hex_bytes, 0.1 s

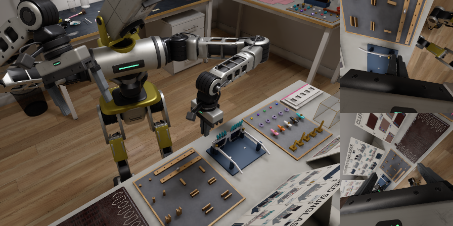R -217 366 459, 31 90 -32, -94 34 6, 110. L 92 653 630, -1 100 0, -58 0 82, 4. Base. Camera 799, -3 66 75, 100 5 0

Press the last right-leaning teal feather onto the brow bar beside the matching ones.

8008008008008008000007837E98567F87FC80FFF3800800800
